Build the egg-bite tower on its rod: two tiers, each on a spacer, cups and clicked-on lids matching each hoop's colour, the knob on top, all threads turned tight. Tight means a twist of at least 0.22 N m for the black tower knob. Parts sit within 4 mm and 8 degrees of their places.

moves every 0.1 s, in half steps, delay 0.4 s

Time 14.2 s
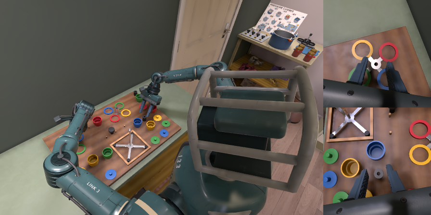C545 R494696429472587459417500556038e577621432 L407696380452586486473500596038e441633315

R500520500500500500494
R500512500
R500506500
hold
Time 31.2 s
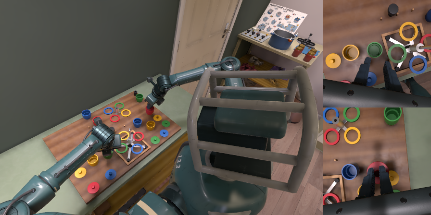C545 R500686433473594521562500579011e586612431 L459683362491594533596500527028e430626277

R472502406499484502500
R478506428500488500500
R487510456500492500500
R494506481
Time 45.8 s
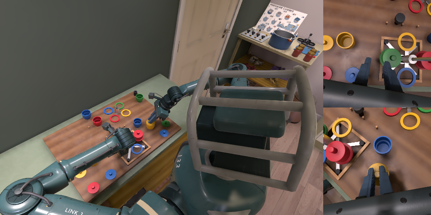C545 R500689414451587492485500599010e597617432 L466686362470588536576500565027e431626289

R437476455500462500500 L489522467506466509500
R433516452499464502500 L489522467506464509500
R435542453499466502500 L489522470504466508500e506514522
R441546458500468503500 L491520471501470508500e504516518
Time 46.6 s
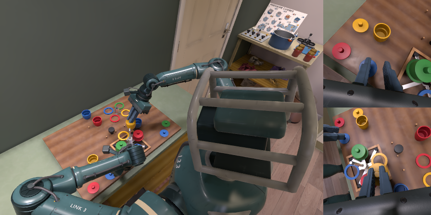C545 R476676397461587469438501579010e570616430 L461694349445581522536499593027e432633294

hold
R500500500
R500502500
R500510500
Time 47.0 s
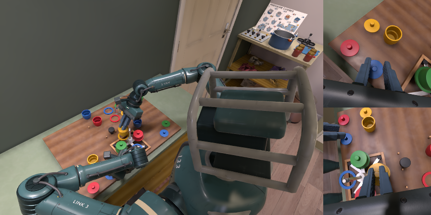C545 R470682392465587464428500570010e561621428 L460696345440579515524500597027e433634297

R499522502
R499528502
R500530500
R500528500
R500524500
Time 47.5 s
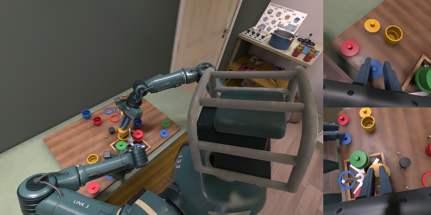C545 R470683392465587465429500570010e561622428 L460696345440579515524500597027e433634297

R500514500
hold
hold
R500502500500500500516 L500508500
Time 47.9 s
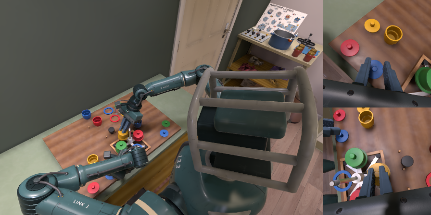C545 R469689392465587465429500570010e560624428 L460696345440579515524500597027e433634297

L500516500
L500528500
L498534499
R500498500 L500528500
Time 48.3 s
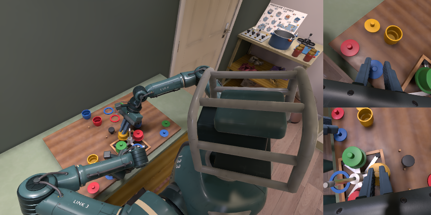C545 R469690392465587465429500570010e560625428 L460696345440579515524500597027e433634297

R500492500 L500520500500500500494
R500476500e503484500 L500512500
R500462503500502500500e507478500 L500506500500500500479
R501466526500512500500e513476502
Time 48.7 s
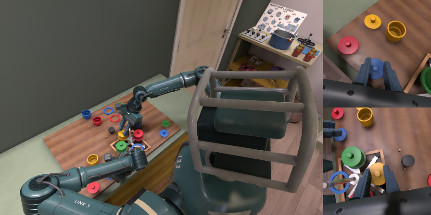C545 R469691392465587465429500570026e560625428 L460702345440579515524500597027e433638297

R503478551500522500512 L500502500
R504488570498532499500
R504496577498536499500
R504500580500538500500
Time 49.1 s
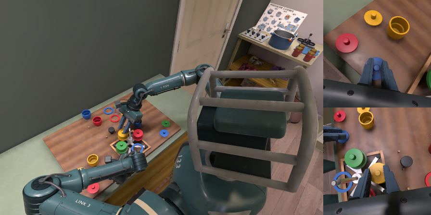C545 R469686392465587465429500570026e560623428 L460705345440579515524500597013e433639297

R506500581500538500500 L500498500
R503498581500538500500 L500484500
R503500581500538500500 L498466503500502500500
R504500580500538500500 L488446521500508500500
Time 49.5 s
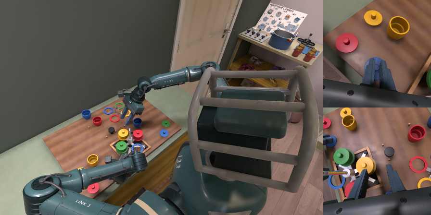C545 R470683406458587473446500584038e566620430 L460705345440579515524500597011e433639297

R506500581500538500500 L477438543500514500500
R506500581500538500500 L464450568500518500500
R506500581500538500500e501488498 L451468585500522500500
R504502580500538500500 L447484595500524500500
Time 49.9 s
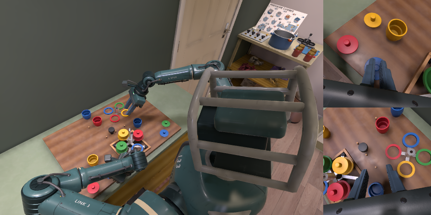C545 R472683425452587487475500597038e572618431 L460700346440579516526500597011e433635296

R503504578501538498500 L446494596502524501500
R506512578501538498500 L447500598502524501500
R507516576500538500500 L447500598502524501500
R505524575500538500500 L447500598500524500500
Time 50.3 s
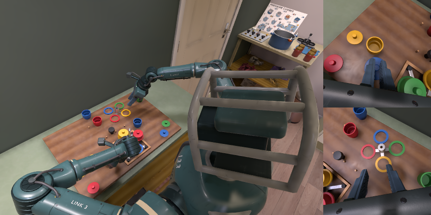C545 R473682443450586501503500600038e573617431 L451690361443579524539500592011e433628296

R505530575500538500500 L447500598500526500500e513498534
R505534572500538500500 L447502598500526500500
R506534571500538500500 L447500598502524501500
R505534568500536500500 L448502596502524501500
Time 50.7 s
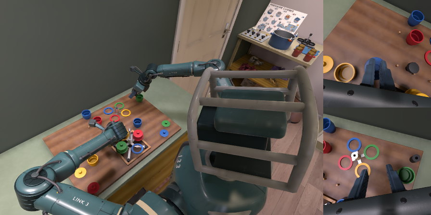C545 R475685460452587516532500595038e570618431 L440690382448579533554500584011e434628301

R506532563500534500500 L448500596502524501500
R505524548500526500500 L451502593500522500500
R503514530501516498500 L455504586500520500500
R501506513 L467508563502516501500
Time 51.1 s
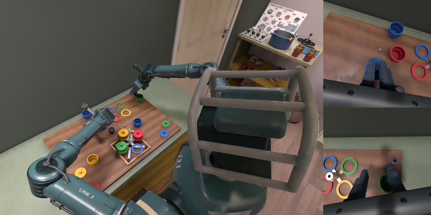C545 R476692475459587528557500582038e563623429 L428690403455579542568500573011e438629310

L480512538502510501500
R500500500 L490510517500506500500
hold
L502502501500500500500
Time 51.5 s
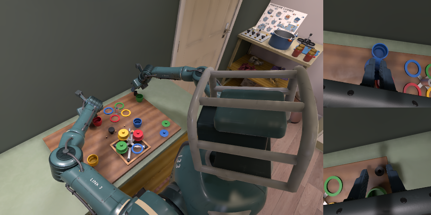C545 R477696484464587535570500572038e558627428 L418690422462579548579500561011e446634322

hold
hold
L490504515
L479510526
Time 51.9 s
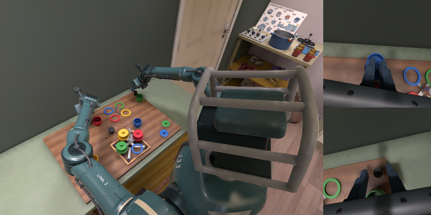C545 R477696484464587535570500572038e558627428 L416691425464579550581500558011e449636325

L485514521
L495516507
L498516499
L498518499500500500500
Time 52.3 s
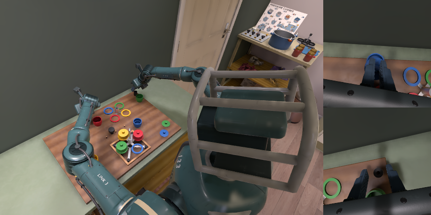C545 R477696484464587535570500572038e558627428 L415692426464579550581500558011e450637326

L503528500497500498500
L505538496493500495500
L506546492492500494500
L506554492490500493500
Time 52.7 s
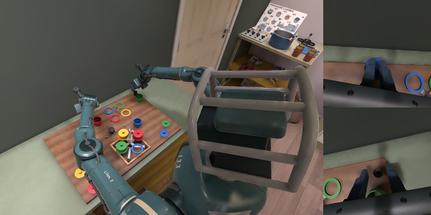C545 R477696484464587535570500572038e558627428 L413695429464579550581500559011e455640331

L506554492
L506548492
L503512495495500497500
L501468498500500500500e470470476
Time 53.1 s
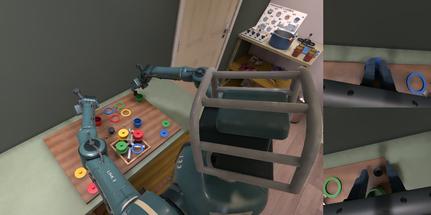C545 R477696484464587535570500572038e558627428 L413697429464579550581500559011e457642333

L501428498502500501500
L501398498
L501394498
L500394500
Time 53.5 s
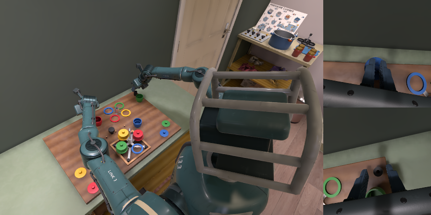C545 R477696484464587535570500572038e558627428 L413697429464579549581500559011e457642332

L501392498
L507394493e500442493
L527408480
L551428463
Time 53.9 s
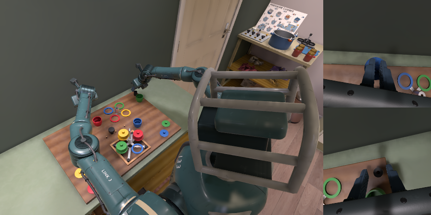C545 R477696484464587535570500572038e558627428 L413679429464579550581500559011e453631329

L572460448
L581486438
L587500437e469472441
L589504438e479472450
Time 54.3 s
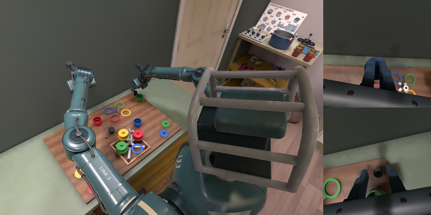C545 R477696484464587535570500572038e558627428 L417655426464579550581500558011e449617323

L590504436
L588504435
L588502435
L590502436
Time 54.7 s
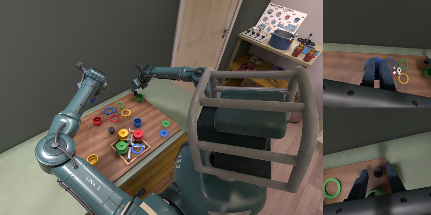C545 R477696484464587535570500572038e558627428 L432651415464578550581500558011e443612313

L590502436e502478487
L590504436e506476492
L590504436e508478499
L590506436e511480508
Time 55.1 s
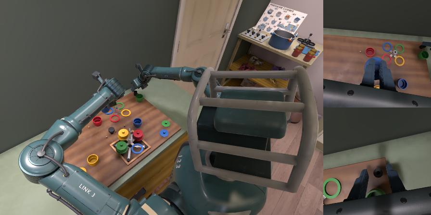C545 R477696484464587535570500572038e558627428 L454651399464579550581500558011e440607304

L586518439e514484518
L578536446e516494526
L556566464e510516534
L531592481e503536537
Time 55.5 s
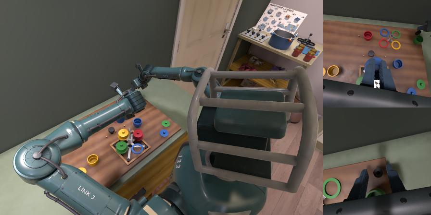C545 R477696484464587535570500572038e558627428 L470651387464578550581500558011e441603303

L513602492
L504596498
L501570498
L500544500
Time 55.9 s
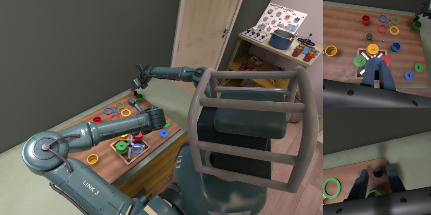C545 R477696484464587535570500572038e558627428 L486659376463579550581501559011e444602309

L500522500
hold
hold
hold
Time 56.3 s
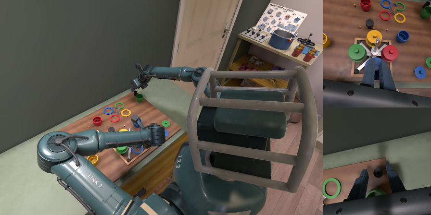C545 R477696484464587535570500572038e558627428 L488679375464579550581500559011e444613315

L500510503
L503522507
L502530504
L502530501
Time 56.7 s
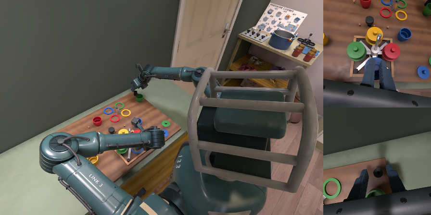C545 R477696484464587535570500572038e558627428 L488681375464579550581500558011e444614316

L500528500
L500524500
hold
L498504499
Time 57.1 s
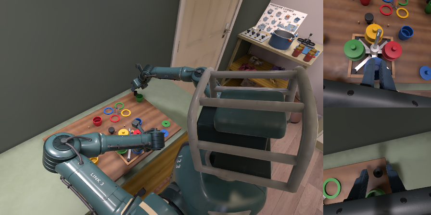C545 R477696484464587535570500572038e558627428 L488687376464579550581500559011e444617318

hold
hold
hold
R500514500 L498500499500500500516
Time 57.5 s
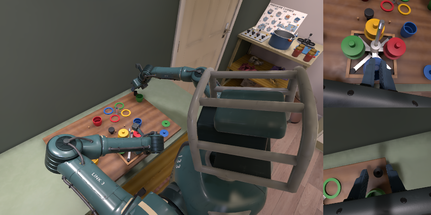C545 R477696484464587535570500572038e558627428 L488690376464579550581500559011e444619318

R498528499
R498534499 L500500500
R500530500499500502493
R502520501 L502498501
R500508500500502500477 L500492500
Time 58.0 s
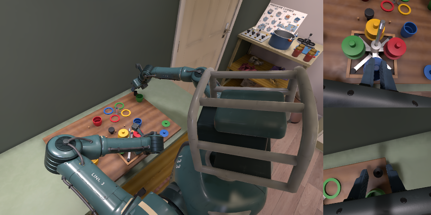C545 R477697484464587535570500572038e558627428 L488690376464579550581500558017e444619318

R498502499 L500478500
L495464497
L472466485498500499500
L441476472497500498500
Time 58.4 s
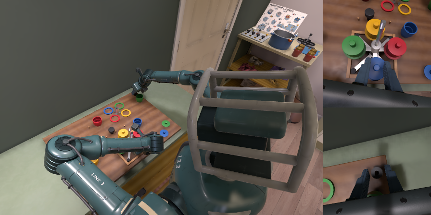C545 R477704484464587534570500572031e557631427 L488690376464579550581500558027e444619318

R500500500500500500494 L419490462495500497500
R500498500 L408498456495500497500
R500480500 L405502454495500497500
R500456497500498500500 L403506453495500497500
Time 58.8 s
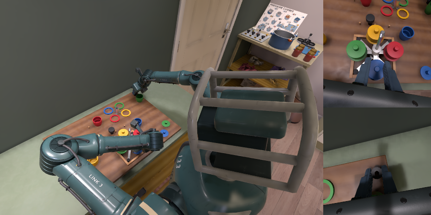C545 R477704484464587535570500571020e556631427 L485683374464579550581500558027e442615314

R494438478500496500500 L405514454495500497500
R487432453500492500500e516440502 L407522455495500497500e493512399
R482426436500488500500 L410532458495500497500
R481424427500486500500 L413540457495500497500
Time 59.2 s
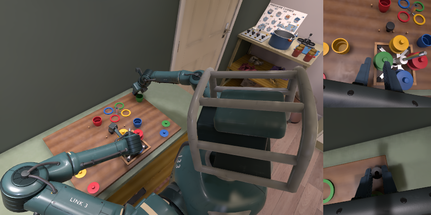C545 R477702484464587535570500571020e557630428 L466682365466582547581500558027e433614290

R480426422500486500500 L419544459494498498500
R478426420500486500500 L425542464494498498500
R478426420498486499500 L444532472497500498500
R481430417498486499500 L466520483498500499500
